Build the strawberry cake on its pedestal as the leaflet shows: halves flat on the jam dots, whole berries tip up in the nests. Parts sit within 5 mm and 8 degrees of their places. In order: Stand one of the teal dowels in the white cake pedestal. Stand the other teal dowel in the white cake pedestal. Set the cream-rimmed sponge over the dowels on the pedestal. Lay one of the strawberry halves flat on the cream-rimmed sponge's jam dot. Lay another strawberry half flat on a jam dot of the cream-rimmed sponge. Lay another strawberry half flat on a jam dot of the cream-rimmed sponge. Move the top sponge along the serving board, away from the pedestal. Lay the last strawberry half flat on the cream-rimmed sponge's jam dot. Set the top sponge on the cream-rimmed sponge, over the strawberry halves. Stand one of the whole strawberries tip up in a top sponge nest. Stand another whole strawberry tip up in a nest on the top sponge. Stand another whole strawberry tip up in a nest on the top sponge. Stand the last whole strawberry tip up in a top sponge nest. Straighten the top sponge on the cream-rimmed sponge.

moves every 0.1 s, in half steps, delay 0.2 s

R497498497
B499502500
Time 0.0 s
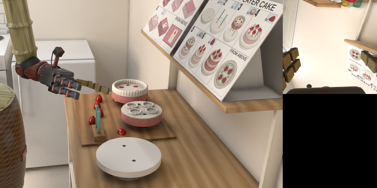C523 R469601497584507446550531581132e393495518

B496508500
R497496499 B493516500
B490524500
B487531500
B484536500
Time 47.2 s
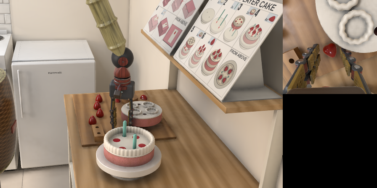C523 R486667577501600506599500487048e434506561

hold
R497496497
R496496495
hold
hold
hold
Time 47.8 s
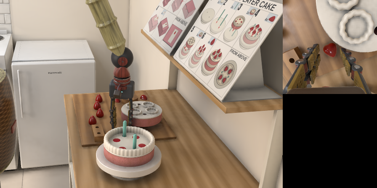C523 R486667577501600506599500487048e434506561

R498510501500502500500
R499524503500504500500
R498528501
R497522499
R497510499
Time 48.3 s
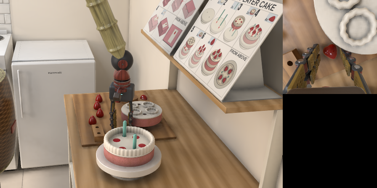C523 R486671577501600506599500486048e435509561

hold
hold
R497498497500500500483
hold
hold
hold
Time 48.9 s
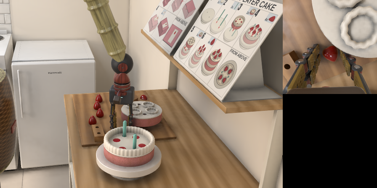C523 R486673578500600505599500486048e436511562

hold
hold
R499498498
hold
R499498498499500498496
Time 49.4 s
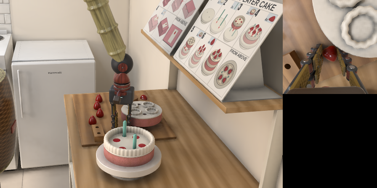C523 R486673577500600505599501486034e437511562

hold
hold
hold
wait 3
R499480498
R498458496
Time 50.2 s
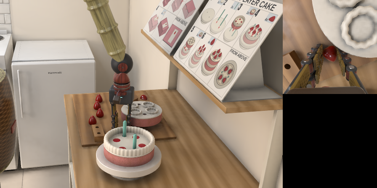C523 R486673577501600505599500486033e436511562

R498428494
R496408491
R499398477501506502500
R499404457501514502500
R504420433501522502500
